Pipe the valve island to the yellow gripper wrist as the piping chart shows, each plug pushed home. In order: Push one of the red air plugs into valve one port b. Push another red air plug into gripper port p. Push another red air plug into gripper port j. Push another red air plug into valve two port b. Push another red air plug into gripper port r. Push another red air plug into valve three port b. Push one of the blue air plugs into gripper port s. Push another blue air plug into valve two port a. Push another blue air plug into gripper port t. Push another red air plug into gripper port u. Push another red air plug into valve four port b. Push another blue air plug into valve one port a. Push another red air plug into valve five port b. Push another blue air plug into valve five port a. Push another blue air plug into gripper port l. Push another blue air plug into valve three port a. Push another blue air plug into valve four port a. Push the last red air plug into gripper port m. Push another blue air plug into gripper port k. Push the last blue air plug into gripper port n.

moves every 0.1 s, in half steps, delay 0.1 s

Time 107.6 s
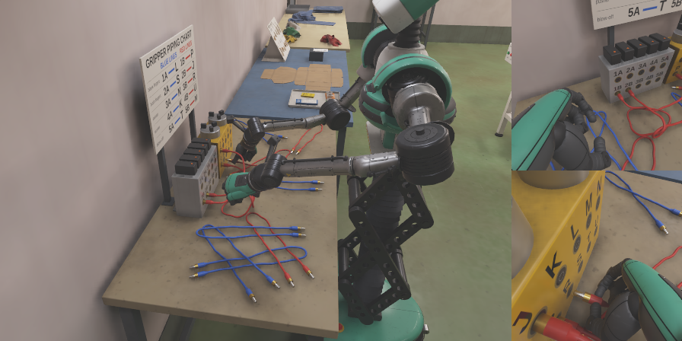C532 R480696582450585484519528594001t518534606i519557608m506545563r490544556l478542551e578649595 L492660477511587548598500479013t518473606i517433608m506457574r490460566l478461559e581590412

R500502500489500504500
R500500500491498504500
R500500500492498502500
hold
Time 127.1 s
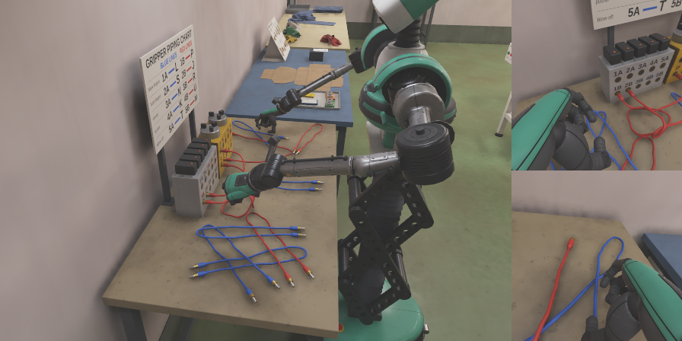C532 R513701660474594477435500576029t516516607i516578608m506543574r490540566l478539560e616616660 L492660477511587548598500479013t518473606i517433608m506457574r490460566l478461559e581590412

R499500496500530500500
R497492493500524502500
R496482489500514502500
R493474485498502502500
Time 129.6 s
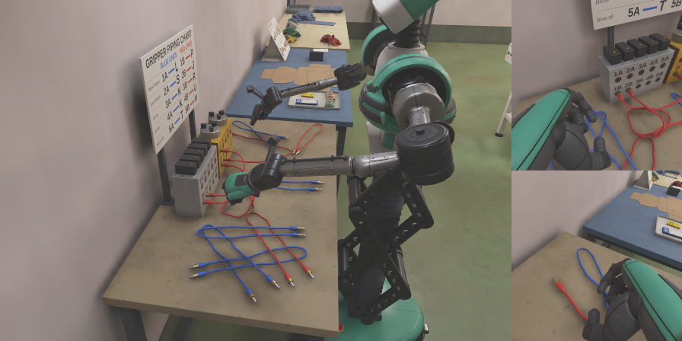C532 R495684651454588510520500598011t517528605i518563606m506543573r490540565l479539559e593633644 L492660477511587548598500479013t518473606i517433608m506457574r490460566l478461559e581590412

R474514491501546504500t500500501i499504501m500500501r500500501l500500501
R480528492502536502500t500500501
R489542496502522502500i499503501
R496550499
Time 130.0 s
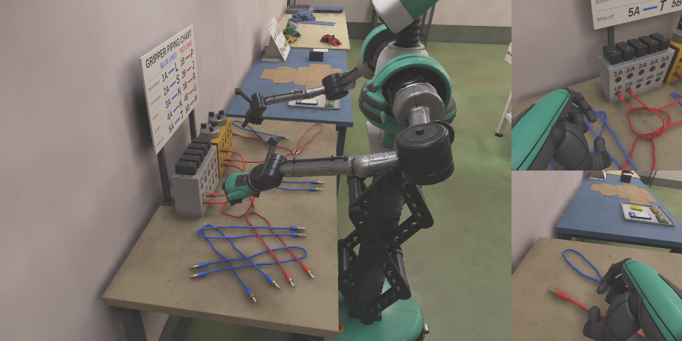C532 R490688650456587522545500590012t517528606i517566607m506543574r490540566l479539560e582637632 L492660477511587548598500479013t518473606i517433608m506457574r490460566l478461559e581590412

R500544500
R502530500500500500500
R500516500
R500506500
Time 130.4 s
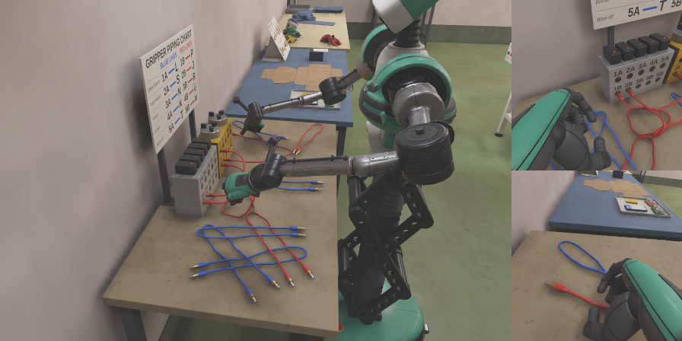C532 R490697650456587523546500589012t518528606i517567608m506543574r490540566l479539560e581638629 L492660477511587548598500479013t518473606i517433608m506457574r490460566l478461559e581590412

hold
hold
R501506504t500503500i500497500
R500516510t500502499i500498499
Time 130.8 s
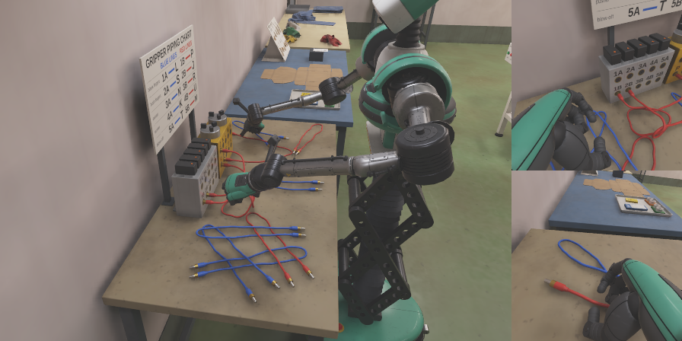C532 R490698651456587523546500589010t518529606i517565608m506543574r490540566l479539560e581638629 L492660477511587548598500479013t518473606i517433608m506457574r490460566l478461559e581590412

R497526515t501509496i502492496m500500498r500500498l500500498
R498532519500502500500t500501500i500499500m500501500r499500500l500500499
R499532516t500507498i501492498m500500498r500500498l500500499
R498528511500500502500t499497502i499502502m500500501r500500501l500500501
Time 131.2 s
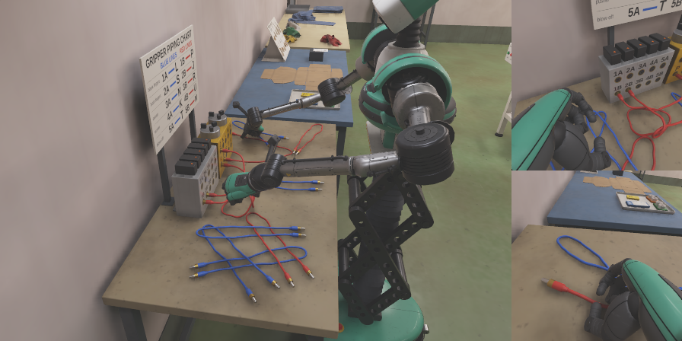C532 R490705654456587523547500588002t518535605i518560606m506543573r490540565l478539559e579639627 L492660477511587548598500479013t518473606i517433608m506457574r490460566l478461559e581590412

R499518506t500502499i500497499
R500512502t500496502i499504502
Rt500498501
hold
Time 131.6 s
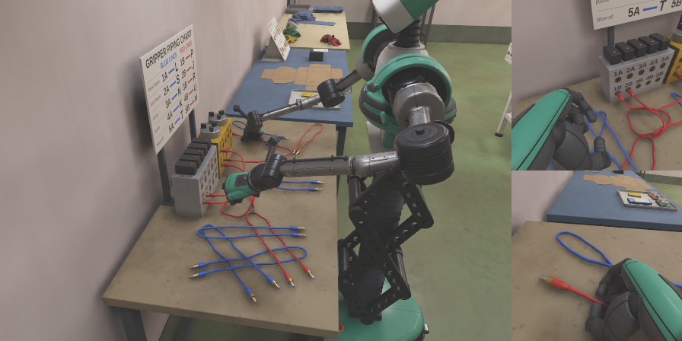C532 R490706654456586523547500588005t518533606i518561607m506543574r490540566l478539559e579639626 L492660477511587548598500479013t518473606i517433608m506457574r490460566l478461559e581590412

Rt499497501l501500500
hold
Rt500501501i500499501
R500506500t500503501i500496501
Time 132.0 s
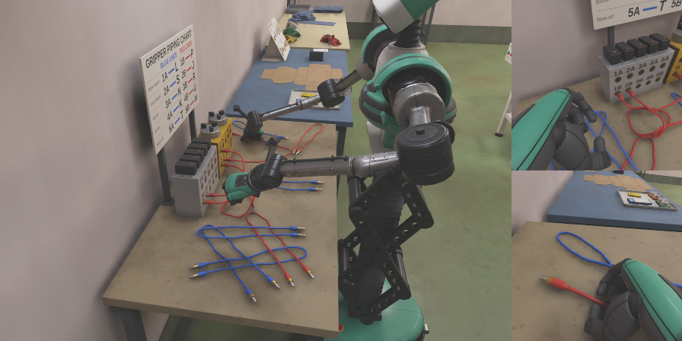C532 R490706654456586523547500588006t518532606i518562607m506543574r490540566l479539559e579639626 L492660477511587548598500479013t518473606i517433608m506457574r490460566l478461559e581590412

R500510500
Rt499504500i500496500
Ri500496501
Ri500496501
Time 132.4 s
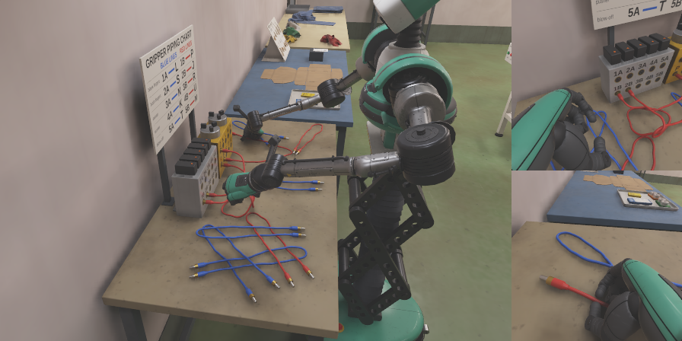C532 R489706654455586524547500588000t518536606i519556607m506543574r490540566l479539559e579639626 L492660477511587548598500479013t518473606i517433608m506457574r490460566l478461559e581590412

Rt499502501i500496501
Rt499502501i500496501
Rt499503500i500496500
Ri500495500
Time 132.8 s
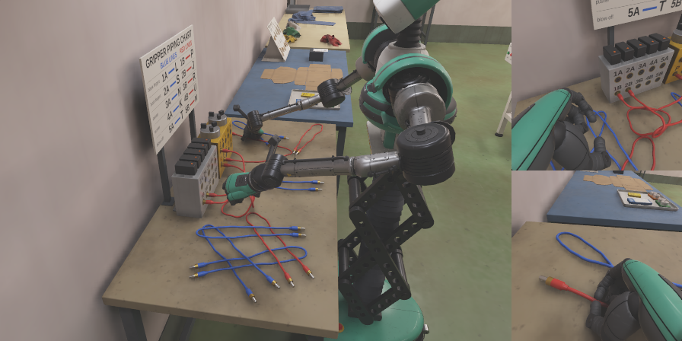C532 R490706655455586524547500588000t518537607i519554608m506543574r490540566l479539559e579639626 L493660477511587548598500479013t518473606i517433608m506457574r490460566l478461559e581590412

Rt499504500i501495499
Rt500504498i501496498
Rt501513492i503488492m500500498r500500498l500500498
Rt502521486i504481486m500500497r500500497
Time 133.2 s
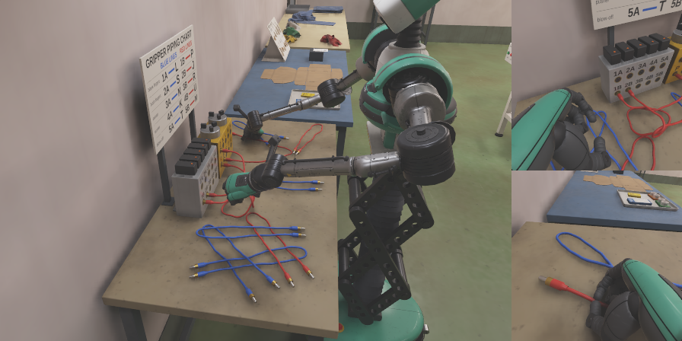C532 R490706655455586524547500588000t519537606i519553608m507543573r490540566l479539559e579639626 L493660477511587548598500479013t518473606i517433608m506457574r490460566l478461559e581590412

Rt502522485i504480485m500500497l501500497
Ri505480485m500500497r500500497
Rm500500497r500500497l501501498
Rm500500497l500500498
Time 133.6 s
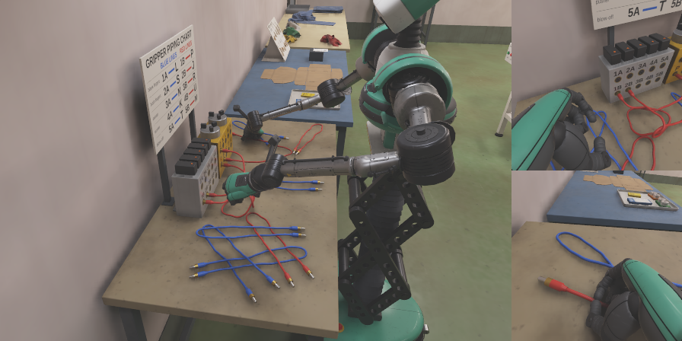C532 R489706655455586524547500588000t519537606i519553607m507544569r490540562l479539556e579639626 L492660477511587548598500479013t518473606i517433608m506457574r490460566l478461559e581590412

R502508498m500500497r500500497l500500498
R502506498m500500497l500500498
R504500497500498498500m500500497r500501497l500501498e504498511
R509492496500494498500m500500497l500501498e514498522
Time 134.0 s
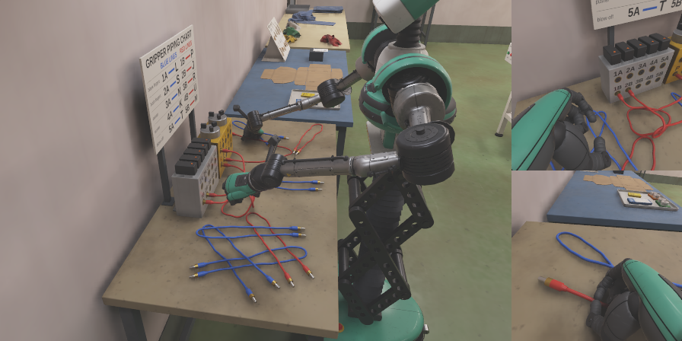C532 R490706654456587523546500589000t518538606i519553608m507544566r490540559l479540553e579639627 L492660477511587548598500479013t518473606i517433608m506457574r490460566l478461559e581590412

R517486495500490500500m500501498r500501498l500501498
R526480489500482502500t502520487i504482487m500501498r500501498
R538486487500476500500t501516490i503486490m500501498l500501498
R546494483500470500500t501513493i503488493m500501498
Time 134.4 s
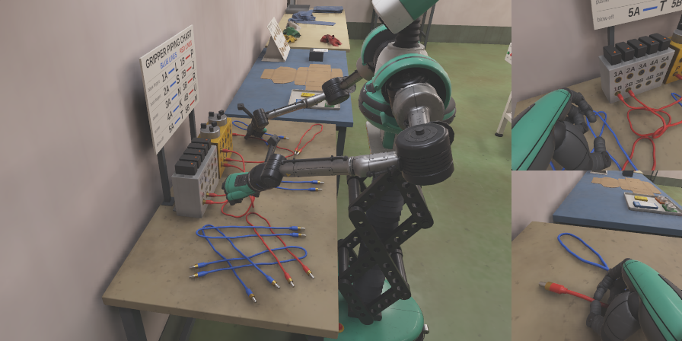C532 R496703651453587516533500595000t518537607i519553608m507545562r490541556l478541551e589639635 L492660477511587548598500479013t518473606i517433608m506457574r490460566l478461559e581590412

R545504481500470500500t501515491i503486491m500501499r499501499
R537514483500472500500
R528518488500480500500t501514492i503488492r499502499
R517516493500488500500t500512493i502489493
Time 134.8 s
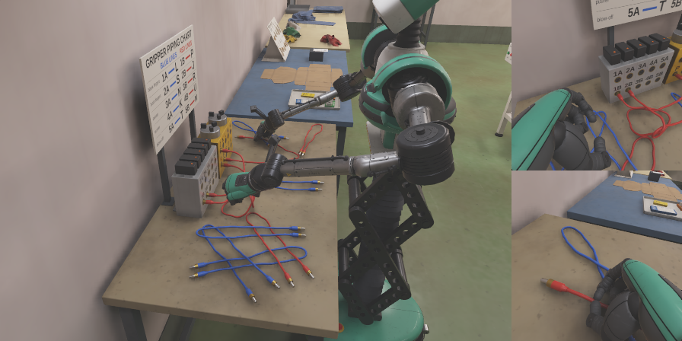C532 R504706648451587508515500599000t518537607i519553609m507546562r490543555l478542550e600638642 L492660477511587548598500479013t518473606i517433608m506457574r490460566l478461559e581590412

R507510497500494500500t500511493i502490493m500500501r500501500l500500501
Rt500504497i501499497m500499505r500499502l500500503
Rt498493499i498511499m500498508r500499505l501498507
Rt498488499i497516499m500497509r500498509l501498505
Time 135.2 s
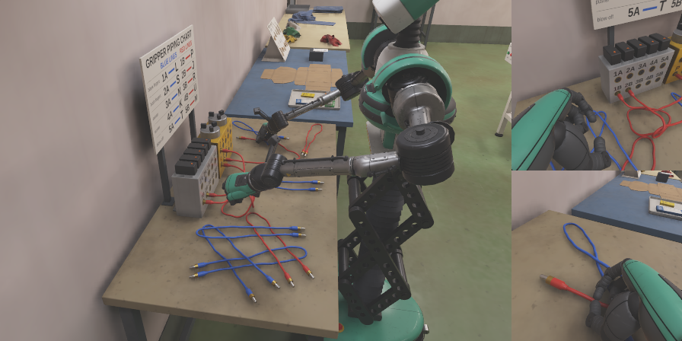C532 R504706647450587507513500599000t518535605i519558607m507544568r490542559l478540555e601638642 L492660477511587548598500479013t518473606i517433608m506457574r490460566l478461559e581590412

Rt498487501i497516500m499499508r500498508
Rt499487503i498513500r500499507l500500502
Rt499492501i498508500m500501503r500499505
Rt499494500m500501502r500500505l500500502
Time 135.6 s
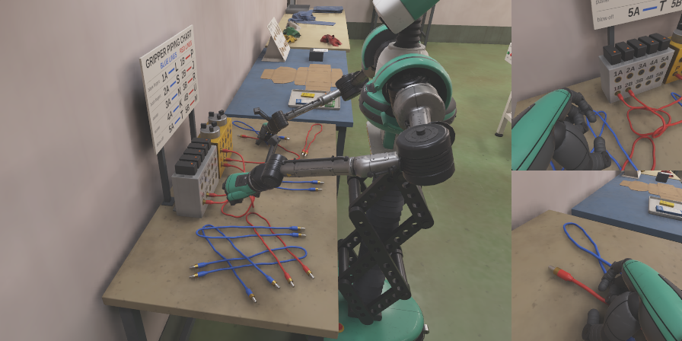C532 R504706647451587507514500599022t517521607i516574607m506543574r490539565l478540558e601638642 L492660477511587548598500479013t518473606i517433608m506457574r490460566l478461559e581590412

Ri500499500m500501502
Rt499500500i500497501r500501504
Rt500504500i500496501l501500501
Ri500496500
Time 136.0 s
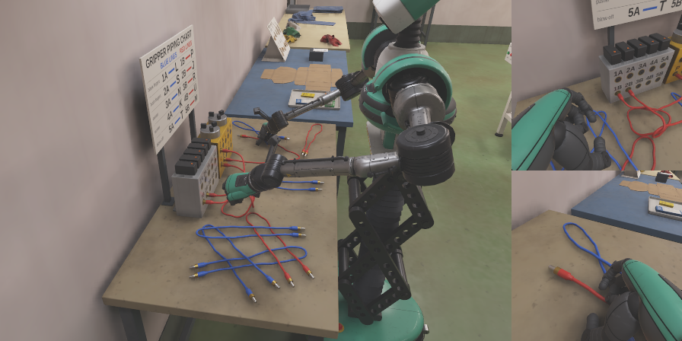C532 R504706647451587507514500599022t516521607i517572608m506544575r490539566l478540559e601638642 L492660477511587548598500479013t518473606i517433608m506457574r490460566l478461559e581590412

R499504504t501504500
R499500504r500501503l500499501
R499494504
R497484505r500501502
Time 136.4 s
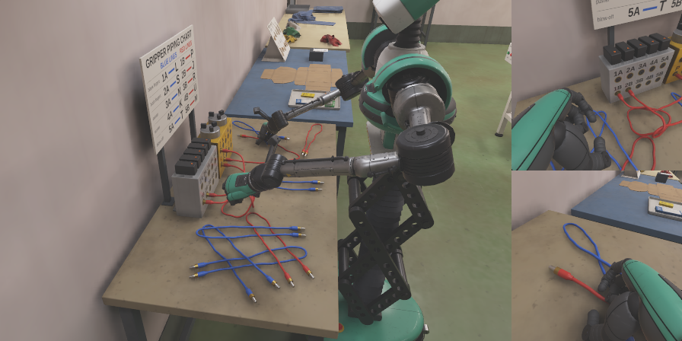C532 R504705647451587507514500599017t517525607i517569608m506544575r490540567l479539560e601638643 L492660477511587548598500479013t518473606i517433608m506457574r490460566l478461559e581590412

R491476504
R478470500500502500500m500500499r500500499e482492499
R465472497500504500500t500503500i500497500r500500498e468496492
R454476495500506500500t500504499i501496499m500500498r500500497l500500499e458500482
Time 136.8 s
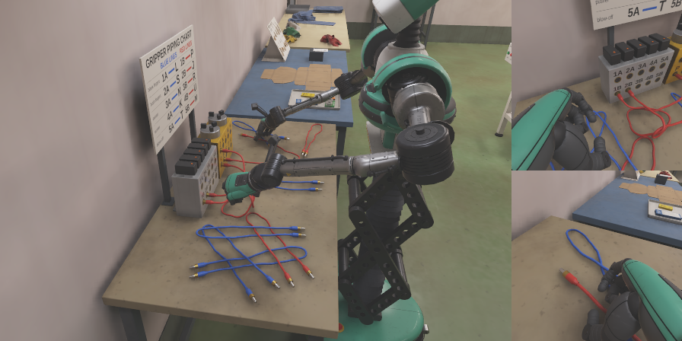C532 R500700647451587508515500599016t517525607i517569608m506544575r490540568l479539560e598637643 L492660477511587548598500479013t518473606i517433608m506457574r490460566l478461559e581590412

R454480495500506500500t500501500i500499500m500500499r500500498
R463484497500506500500t500503499i500496499
R478492500t501509497i502491497m500500497r500500497l501501498
R490496500t500499500i500499500m500500501r499500500l500500501
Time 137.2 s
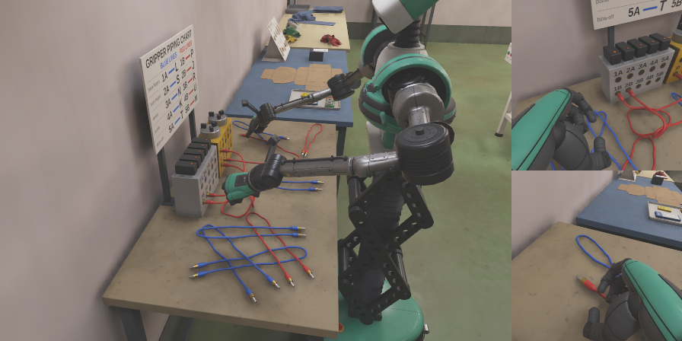C532 R492697647451587510519500598009t517530606i518563607m506544573r490540565l479539559e591637638 L492660477511587548598500479013t518473606i517433608m506457574r490460566l478461559e581590412

Rt500497501i499503501r500500501l500500501
Rm500500502
hold
R500500502500502500500
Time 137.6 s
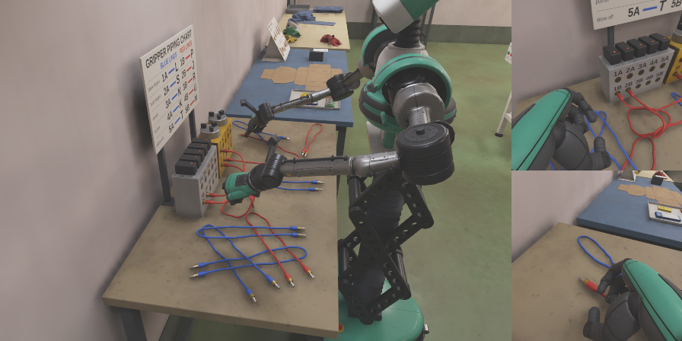C532 R492697647451587510519500598013t517527606i517566608m506544574r490540566l478539560e590637638 L492660477511587548598500479013t518473606i517433608m506457574r490460566l478461559e581590412

R499500504500508500500
R498498509500516500500
R494498513500526500500
R491500518500534500500
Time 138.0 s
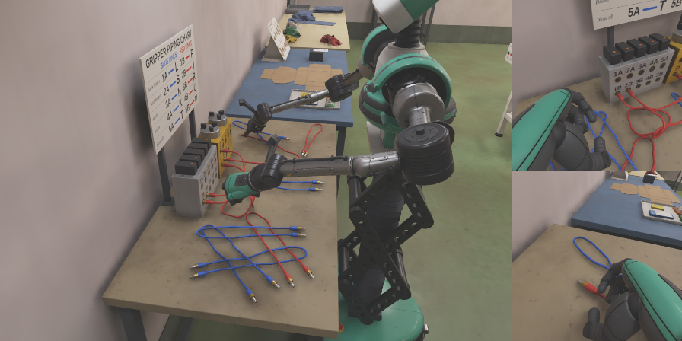C532 R491697649453587517533500594013t517527606i517566608m506544574r490540566l478539560e587638635 L492660477511587548598500479013t518473606i517433608m506457574r490460566l478461559e581590412

R491500518500538500500
R493498518500536500500
R494498513500526500500
R497500507500516500500
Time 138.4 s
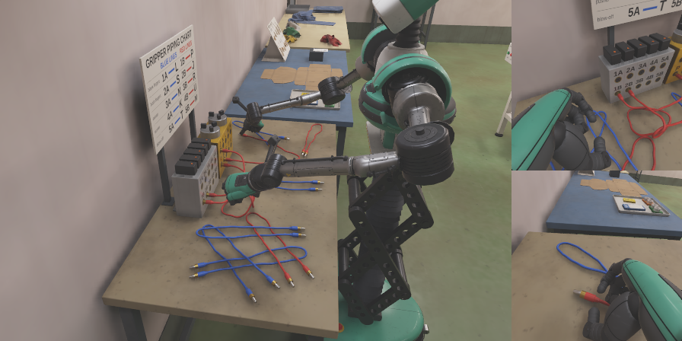C532 R489696653457587526552500585013t517527606i517566608m506544574r490540566l478539560e579637628 L492660477511587548598500479013t518473606i517433608m506457574r490460566l478461559e581590412

hold
R500498502
hold
hold
R499508506
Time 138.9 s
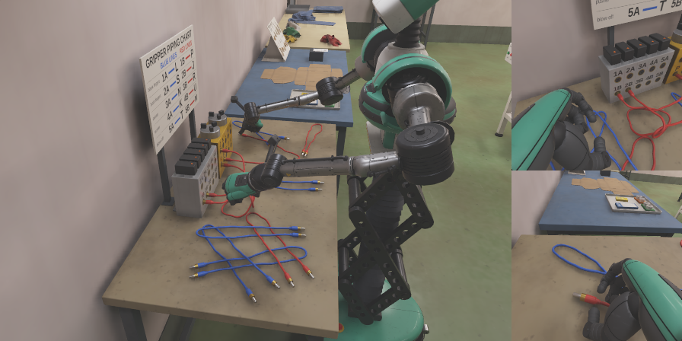C532 R489696653458587527555500584013t517527606i517566608m506544574r490540566l478539560e577637627 L492660477511587548598500479013t518473606i517433608m506457574r490460566l478461559e581590412

R500516512500498500500
R499526518500496500500
R500532520500496500500
R499532516500496500500
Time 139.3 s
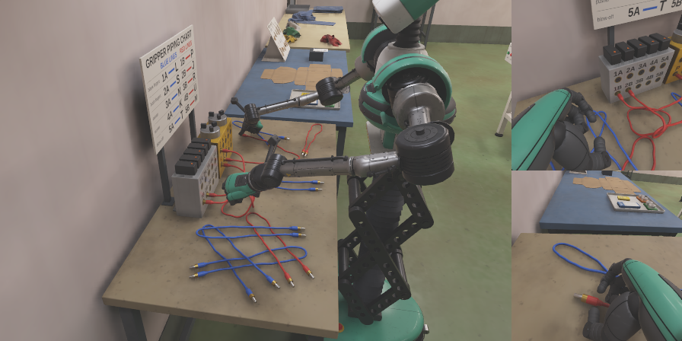C532 R489701656458587527553500585013t517527606i517566608m506544574r490540566l478539560e577637626 L492660477511587548598500479013t518473606i517433608m506457574r490460566l478461559e581590412

R500528510t500503500i500497500
R501520504t500505500i500495500
R500512502
R500506500t500503500i500495500
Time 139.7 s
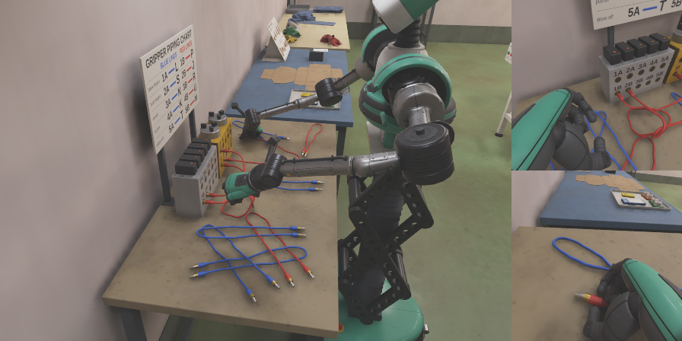C532 R489706658458587526552500585008t517530607i518563608m506544574r490540566l478539560e576638625 L492660477511587548598500479013t518473606i517433608m506457574r490460566l478461559e581590412

Ri501495500
Rt500502500i501495500
Rt500502500i501495500
Rt500503498i500496498
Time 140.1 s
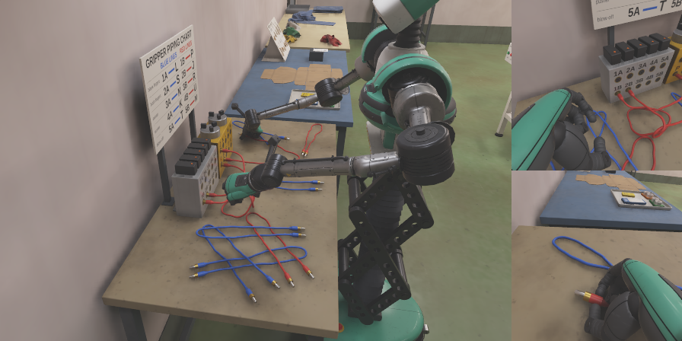C532 R489706658457587526552500585004t518532607i519558608m506544574r490540566l478539560e576638624 L492660477511587548598500479013t518473606i517433608m506457574r490460566l478461559e581590412

Rt501512494i502488493m500500497r500500497l501501498
Rt502520488i504481487
Rt503522487i505480486m500500497r500500497l501500497
R500496500t502518490i503484490m500500497r500500497l501500498
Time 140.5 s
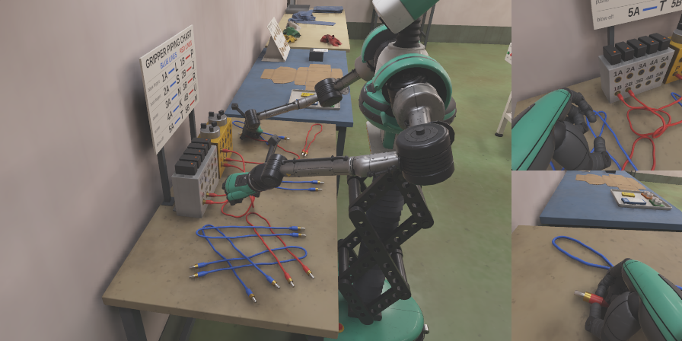C532 R489706658458587526552500585001t518534605i519556607m506544571r490540563l479540557e576638624 L492660477511587548598500479013t518473606i517433608m506457574r490460566l478461559e581590412

R500488500t501513494i502488494m500500497l500500498
R500472500t501510496i502491496m500500497r500500497l500500498
R500458500i501490495m500500497r500500497l500500498e509490525
R502440500m500500497l500501498
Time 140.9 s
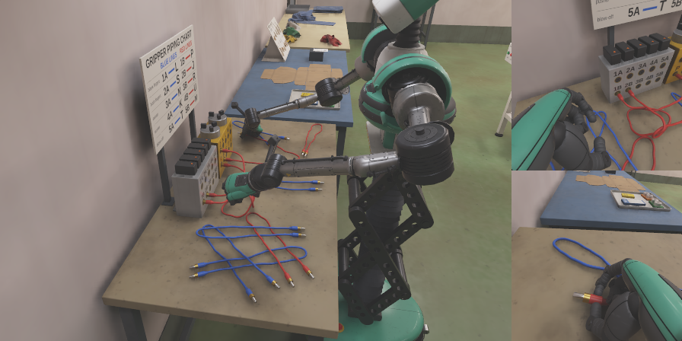C532 R489703658458587526552500585001t517534606i521557608m506544568r491540561l479540555e577637627 L492660477511587548598500479013t518473606i517433608m506457574r490460566l478461559e581590412

R503428493500498500500t502512494i500489493m500500497r499501497l500501498
R506428477500494500500t502514493i500487492m500500497l500501498
R510436457500490500500t503516491i500485490m500501498l500501498
R516448436500484500500t503518489i500483489m500501498r500501498
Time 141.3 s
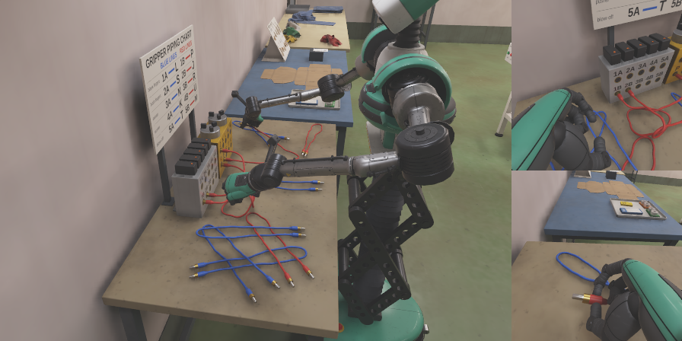C532 R490688655457587525550500587001t516534606i520556608m506544564r490541558l478541552e581636633 L492660477511587548598500479013t518473606i517433608m506457574r490460566l478461559e581590412

R521458419500480498500t503520488i503481488l500501499
R523460410500478498500t503522486i504480486r500501499e518504511
R525462410500478500500r500502499e514502508
R523466408500480500500e509504502
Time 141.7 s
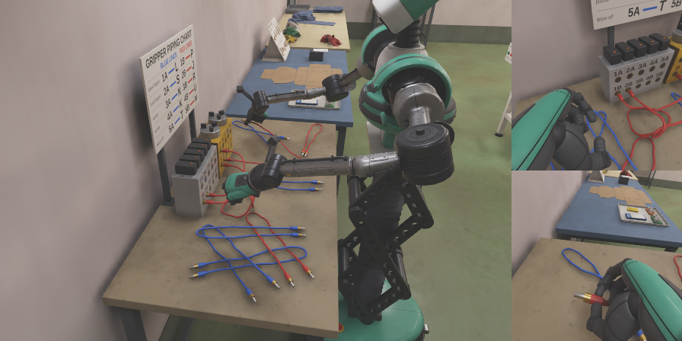C532 R495678637454587518537500593001t516535606i519556608m506545563r490542556l478542551e586637636 L492660477511587548598500479013t518473606i517433608m506457574r490460566l478461559e581590412

R523472406500478500500t504521487
R524480404500478500500
R526488403500478498500
R524496402500476498500
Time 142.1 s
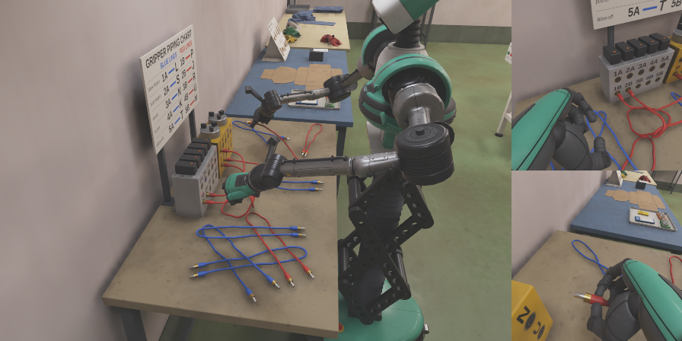C532 R500673617451587511522500598001t516535606i519556608m506545563r490543555l478542551e587639634 L492660477511587548598500479013t518473606i517433608m506457574r490460566l478461559e581590412

R524500402500476500500t504520488i504481487e494512479
R525502406500478500500t503518490i503483489e492510477
R522502414500480500500t502513493i502487492m500501499l500500499e491510475
R518502433500484500500t502510495i502490495
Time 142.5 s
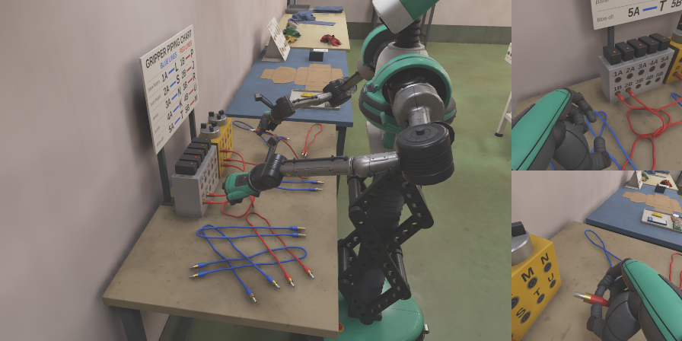C532 R505673597450587503505500600001t516535606i519556608m506545562r490543555l478542551e586642629 L492660477511587548598500479013t518473606i517433608m506457574r490460566l478461559e581590412

R512500457500490500500
R506500478
Rm500499501
hold
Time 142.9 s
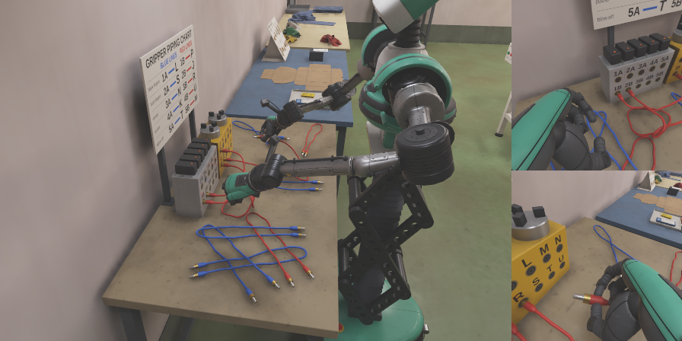C532 R508673588450587500499500600002t516534606i520556608m506545562r490544555l478542550e585643627 L492660477511587548598500479013t518473606i517433608m506457574r490460566l478461559e581590412

hold
hold
B500503500
B500510500
B500519500
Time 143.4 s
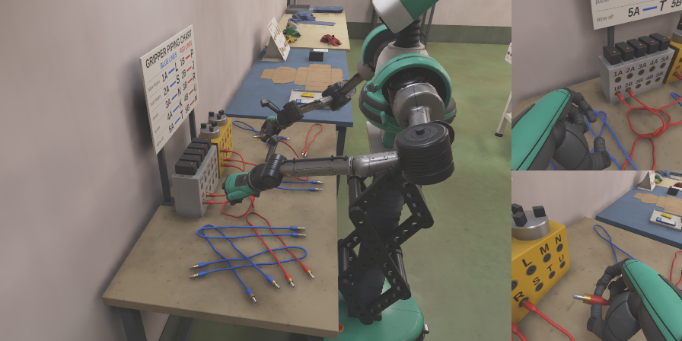C532 R507673588450587500499500600001t516534606i520556608m506545563r490544555l478542550e585643625 L492660477511587548598500479013t518473606i517433608m506457574r490460566l478461559e581590410

B500528500
B500535499
B500541499
B500546500
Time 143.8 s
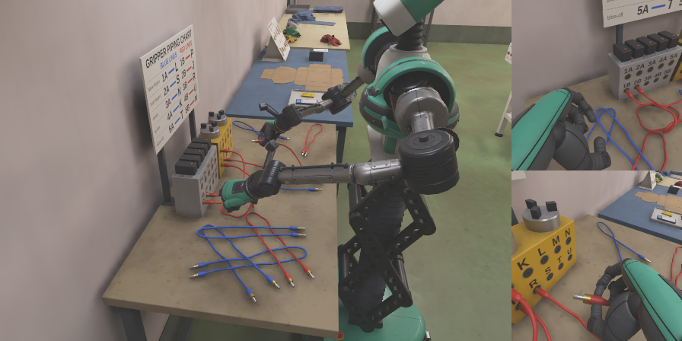C532 R505673573450587500499500600001t516534606i520556608m506545563r490544555l478542550e582643611 L489660462511587548598500478013t518473606i517433608m506457574r490460566l478461559e578590396

B500549500
B499551499
B499552499
B500551500
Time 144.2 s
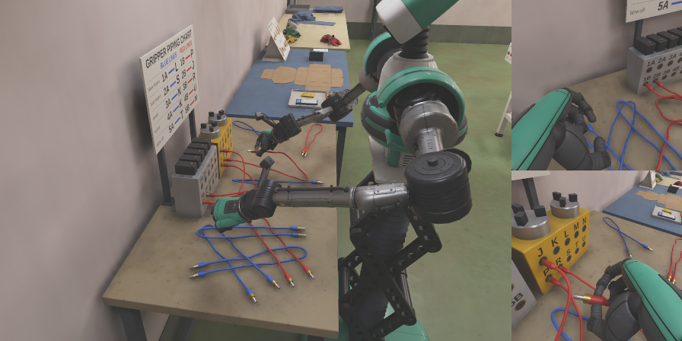C532 R501673555450587500499500600001t516534606i520556608m506545563r490544555l478542550e579643590 L486660444511587548598500478013t518473606i517433608m506457574r490460566l478461559e574590375

B500547500
B500543499
B500538499
B500531500
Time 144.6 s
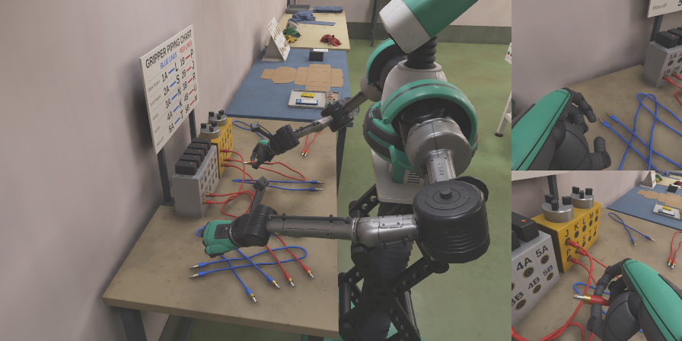C532 R498673535450587500500500600001t516534606i520556608m506545563r490544555l478542550e575643572 L482660424511587548598500478013t518473606i517433608m506457574r490460566l478461559e570590357

B500522500
B500514500
hold
hold
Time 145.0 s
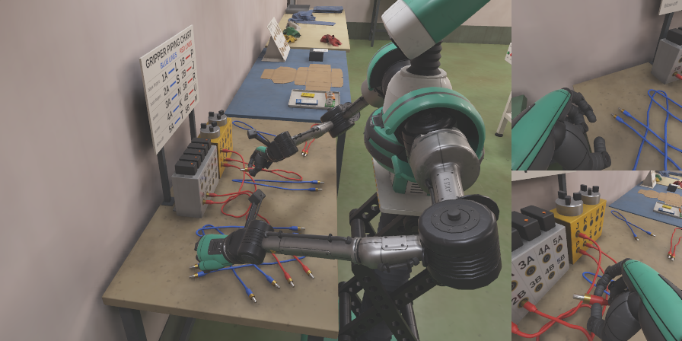C532 R496673527450587500500499600001t516534606i520556608m506545563r490544555l478542550e574643565 L481661416511587549598500478013t518473606i517433608m506457574r490460566l478461559e569590351

hold
hold
hold
hold
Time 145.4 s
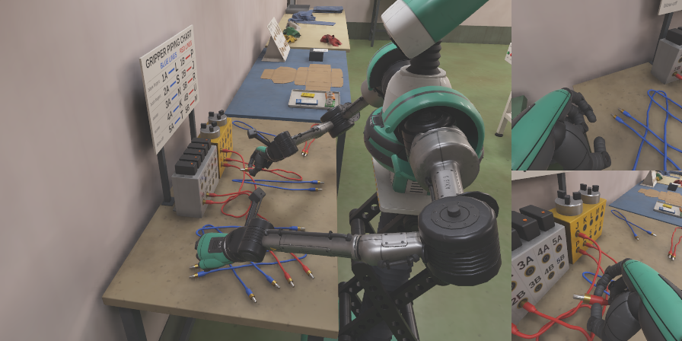C532 R496673528450587500500500600001t516534606i520556608m506545563r490544555l478542550e574643566 L481660417511587548598500478013t518473606i517433608m506457574r490460566l478461559e569590351

hold
hold
hold
hold
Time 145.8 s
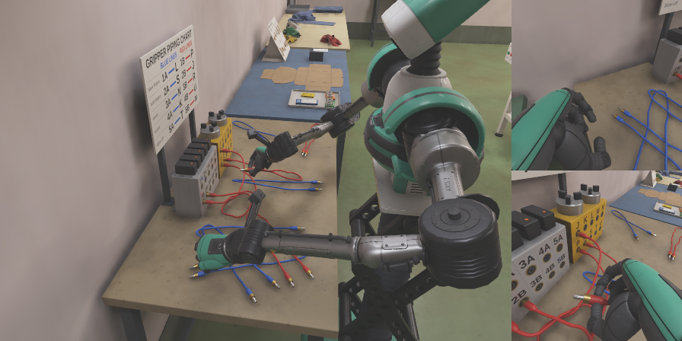C532 R496673527450587500500500600001t516534606i520556608m506545563r490544555l478542550e574643566 L481660416511587548598500478013t518473606i517433608m506457574r490460566l478461559e569590351

hold
hold
R492508502496506501500
R482518503488512500500
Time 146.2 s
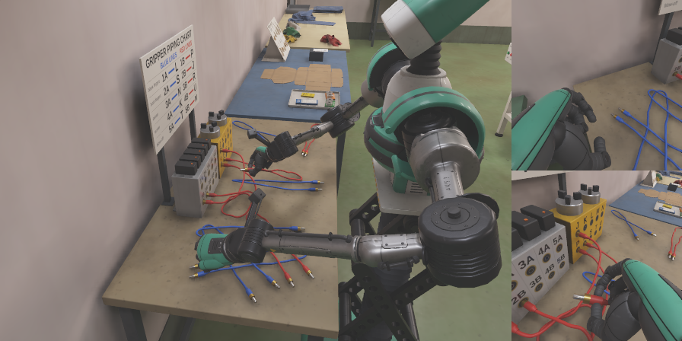C532 R496673527450587500500500600001t516534606i520556608m506545563r490544555l478542550e574643565 L481660416511587548598500478013t518473606i517433608m506457574r490460566l478461559e569590351

R471534506480520500500
R458544506474526503500
R449548508476526505500t502511494i501488493l501500501
R443546509480520504500t502513493i501487492
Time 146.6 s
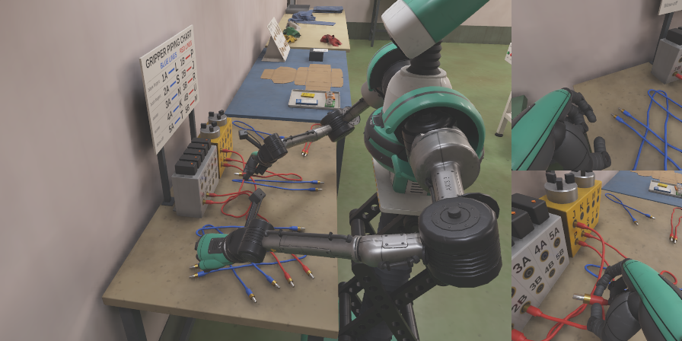C532 R487682529448585494518517597001t516534606i520556608m506545563r490544555l478542550e573646559 L481660416511587548598500478013t518473606i517433608m506457574r490460566l478461559e569590351

R441540512488510502500t502516491i502485490e473494477
R445536513t503518490i503483488e472488481
R457538510t504519488i503481486e478492482
R471538506t506522486i504479485
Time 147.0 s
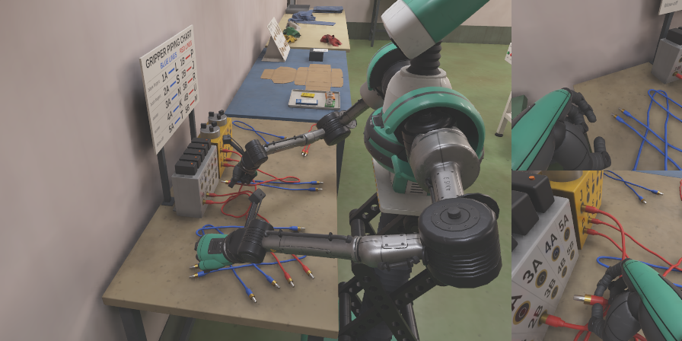C532 R477690531448585492522522595001t514535606i519556608m506545563r490544556l478542551e567644554 L481660416511587548598500478013t518473606i517433608m506457574r490460566l478461559e569590351

R484530503i504480486
R492518502
R498510500t506520488i504481488
R500504500500502500500t505516491i503485491m500501499l500500499
